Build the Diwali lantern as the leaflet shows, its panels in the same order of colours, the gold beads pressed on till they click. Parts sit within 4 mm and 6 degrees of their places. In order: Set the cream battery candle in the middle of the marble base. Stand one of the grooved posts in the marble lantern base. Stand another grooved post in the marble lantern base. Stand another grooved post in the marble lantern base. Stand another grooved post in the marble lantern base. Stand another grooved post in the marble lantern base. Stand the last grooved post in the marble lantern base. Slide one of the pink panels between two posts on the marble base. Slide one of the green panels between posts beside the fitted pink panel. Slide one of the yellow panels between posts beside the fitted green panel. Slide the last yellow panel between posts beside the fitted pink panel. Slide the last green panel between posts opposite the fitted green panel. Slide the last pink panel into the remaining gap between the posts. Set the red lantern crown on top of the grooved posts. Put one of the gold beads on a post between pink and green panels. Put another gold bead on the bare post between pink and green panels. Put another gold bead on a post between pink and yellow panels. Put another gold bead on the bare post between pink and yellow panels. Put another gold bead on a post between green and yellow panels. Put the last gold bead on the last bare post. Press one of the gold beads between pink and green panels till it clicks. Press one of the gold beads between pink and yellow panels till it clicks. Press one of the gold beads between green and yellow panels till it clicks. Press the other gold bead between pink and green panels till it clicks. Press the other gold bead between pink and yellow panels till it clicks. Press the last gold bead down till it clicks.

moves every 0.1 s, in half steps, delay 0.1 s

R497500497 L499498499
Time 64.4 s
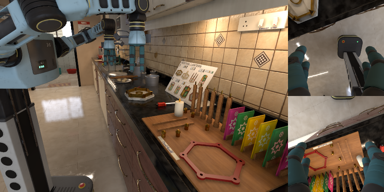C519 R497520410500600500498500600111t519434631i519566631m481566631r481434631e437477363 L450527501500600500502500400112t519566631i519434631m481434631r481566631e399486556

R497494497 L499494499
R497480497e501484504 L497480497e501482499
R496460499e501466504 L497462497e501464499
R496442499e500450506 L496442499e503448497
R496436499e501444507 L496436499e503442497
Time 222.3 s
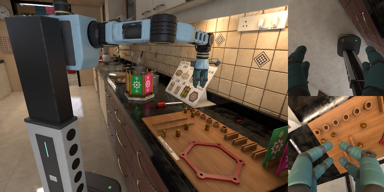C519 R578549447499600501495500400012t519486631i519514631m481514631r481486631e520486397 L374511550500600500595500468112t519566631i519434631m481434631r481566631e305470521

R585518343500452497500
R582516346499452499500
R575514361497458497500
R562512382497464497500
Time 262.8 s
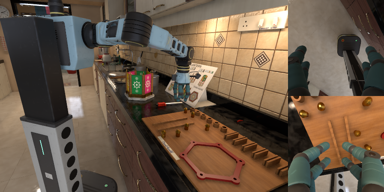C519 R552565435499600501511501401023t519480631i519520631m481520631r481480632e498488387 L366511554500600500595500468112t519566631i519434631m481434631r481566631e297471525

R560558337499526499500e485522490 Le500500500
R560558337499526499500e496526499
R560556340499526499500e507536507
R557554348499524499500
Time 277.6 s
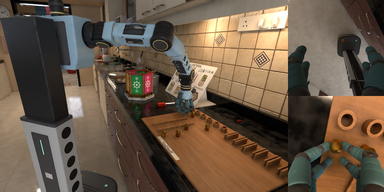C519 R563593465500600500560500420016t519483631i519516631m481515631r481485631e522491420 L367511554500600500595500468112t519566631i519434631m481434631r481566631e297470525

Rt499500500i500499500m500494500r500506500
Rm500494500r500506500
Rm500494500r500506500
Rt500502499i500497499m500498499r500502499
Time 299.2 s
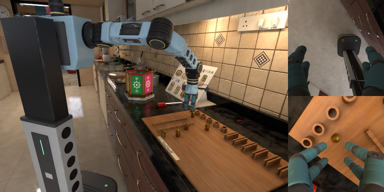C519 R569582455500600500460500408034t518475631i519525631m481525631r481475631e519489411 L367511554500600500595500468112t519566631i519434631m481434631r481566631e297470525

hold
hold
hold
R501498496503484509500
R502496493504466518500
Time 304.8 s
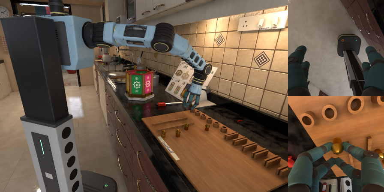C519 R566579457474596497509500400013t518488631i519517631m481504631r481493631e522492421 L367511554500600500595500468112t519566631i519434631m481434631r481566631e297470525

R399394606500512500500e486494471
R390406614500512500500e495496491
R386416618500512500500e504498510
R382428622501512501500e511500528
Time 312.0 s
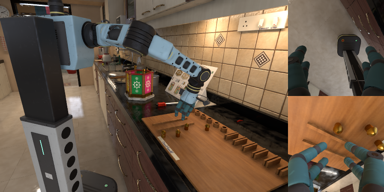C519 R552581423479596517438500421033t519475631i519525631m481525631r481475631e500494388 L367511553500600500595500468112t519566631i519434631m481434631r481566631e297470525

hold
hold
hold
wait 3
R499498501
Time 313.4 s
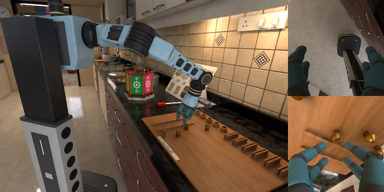C519 R553584422480597516437500422033t519475631i519524631m481525631r481475631e501495389 L366511554500600500595500468112t519566631i519434631m481434631r481566631e297470525

R499542499
R499522499500500497500
hold
Rt500505500i500496500m500495500r500505500
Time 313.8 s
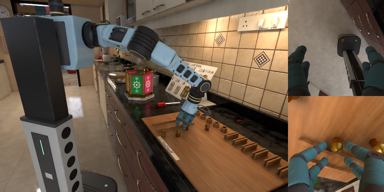C519 R554592422480597516437500422033t519475631i519525631m481525631r481475631e503498392 L367511554500600500595500468112t519566631i519434631m481434631r481566631e297470525

hold
Rt500505500i500496500m500495500r500505500
Rt500505500i500496500m500495500r500505500
Rt500505500i500496500m500495500r500505500
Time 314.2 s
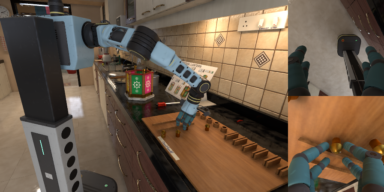C519 R553592422481597516437501422025t519480631i519521631m481520631r481480631e503498392 L366511554500600500595500468112t519566631i519434631m481434631r481566631e297470525

Rt500505500i500496500m500495500r500505500
Rt500505500i500496500m500495500r500505500
Rt500505500i500496500m500495500r500505500
Rt500499500i500501500m500495500r500505500
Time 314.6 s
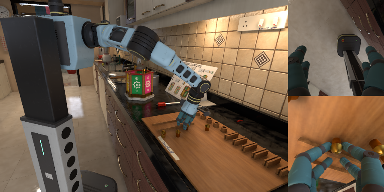C519 R553592422481597516437501422016t519485631i519518631m481515631r481485631e503498392 L366511554500600500595500468112t519566631i519434631m481434631r481566631e297470525

Rm500495500r500505500
Rm500495500r500505500
Rm500495500r500505500
Rt500501500i500499500
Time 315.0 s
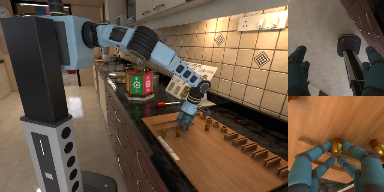C519 R553592422481597516437500422018t519484631i519519631m481509631r481491631e503498392 L366511554500600500595500468112t519566631i519434631m481434631r481566631e297470525

Rt500505498i500493498m500494497r500506497
Rt500505500i500495500m500497500r500503500
Rt500501500i500498500m500497499r500503499
Rt500504498i500492497m500491496r500509496
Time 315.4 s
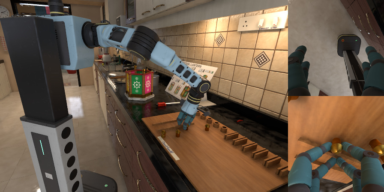C519 R553592422481597516437500422015t519486631i519517631m481507631r481493631e503498392 L366511554500600500595500468112t519566631i519434631m481434631r481566631e297470525

Rt500509496i500485494m500485492r500515492
Rt500510496i500484493m500483491r500517491
hold
hold
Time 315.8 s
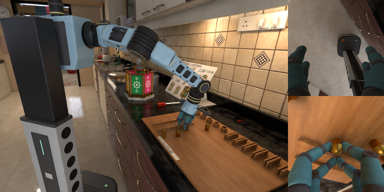C519 R553592422481597516437500422013t519487630i519516631m481506631r481494631e503498392 L366511554500600500595500468112t519566631i519434631m481434631r481566631e297470525

R497478500i500485494
R494456503e486486486
R483428519e478474477
R468412545e471466473
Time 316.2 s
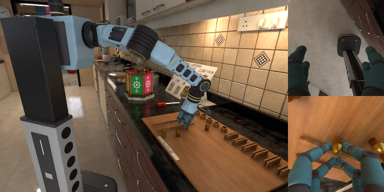C519 R553590422480597516437500422012t519487630i519516631m481505631r481495631e502497391 L367511554500600500595500468112t519566631i519434631m481434631r481566631e297470525

R446404577e472458474
R429404605e478460480
R418406623e486468486
R413408631e496474496 Le499500499
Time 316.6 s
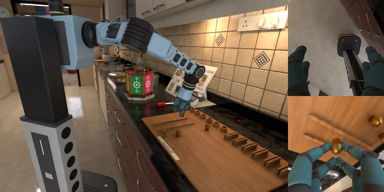C519 R547576431481597516437501422012t519487630i519516631m481505631r481495631e498491387 L366511553500600500595500468112t519566631i519434631m481434631r481566631e297470525

R410410634e506482506
R408410635e517488512
R407412637
R407412637
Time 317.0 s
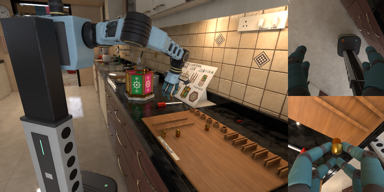C519 R534562452481597516437501422012t519487630i519516631m481505631r481495631e498488387 L366511554500600500595500468112t519566631i519434631m481434631r481566631e297470525

R407418637
R404424640e567504566
R403432644e578508586
R401438645e583512603
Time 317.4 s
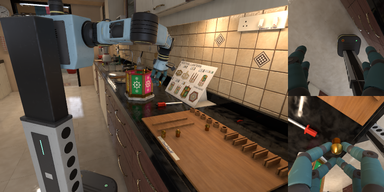C519 R521550473481597516437501422012t519487630i519516631m481505631r481495631e505486393 L366511554500600500595500468112t519566631i519434631m481434631r481566631e297470525

R401446648e585512626
R398454648
R397464652
R395472654
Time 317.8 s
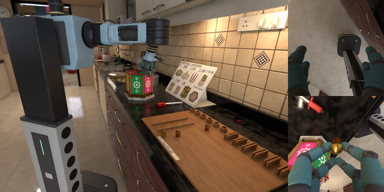C519 R507541496481597515437500422012t519487630i519516631m481505631r481495631e518488411 L366511554500600500595500468112t519566631i519434631m481434631r481566631e297470525

R395482654
R394490655
R394496655
R394498655
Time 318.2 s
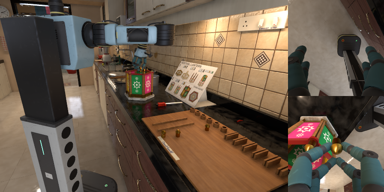C519 R492538519481597515437500422012t519487630i519516631m481505631r481495631e526489438 L366511554500600500595500468112t519566631i519434631m481434631r481566631e297470525

R394498655e460500683
R395498651e443496674
R404500637e435496649
R417500616e434498625
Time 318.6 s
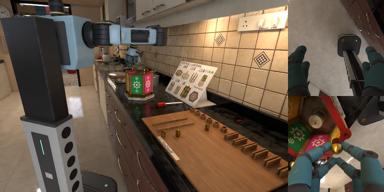C519 R476538543480597515438500422012t519487630i519516631m481505631r481495631e521489467 L366511554500600500595500468112t519566631i519434631m481434631r481566631e297470525

R443498580e450498581
hold
hold
hold
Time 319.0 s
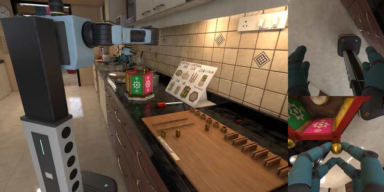C519 R466538557481597515438500422012t519487630i519516631m481505631r481495631e513489482 L366511554500600500595500468112t519566631i519434631m481434631r481566631e297470524

hold
hold
R500512500
R501524499501500501500
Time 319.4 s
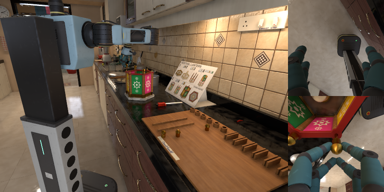C519 R466538559481597516437500422012t519487630i519516631m481505631r481495631e513489482 L366511554500600500595500468112t519566631i519434631m481434631r481566631e297470524

R501534499
R503536497
hold
R501514496
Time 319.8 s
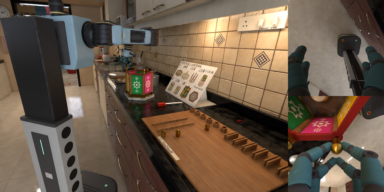C519 R466542559480597517437500422012t519487630i519516631m481505631r481495631e513490482 L366511554500600500595500468112t519566631i519434631m481434631r481566631e297470524

R500504497
hold
hold
hold
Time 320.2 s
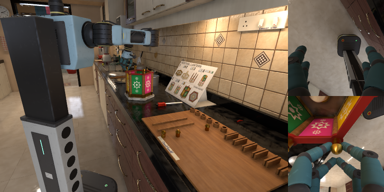C519 R466544559480597517437500422012t519487630i519516631m481505631r481495631e513491482 L366511554500600500595500468112t519566631i519434631m481434631r481566631e297470524

R500500497
hold
R501500496
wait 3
Rt500507497i500488495m500488494r500512494
Rt500502499i500496499m500496498r500504498
Rt500499500i500501500m500501500r500499500
Rt500497500i500503500m500503500r500497500
Rt500495500i500505500m500505500r500495500
Rt500490500i500510500m500514500r500486500
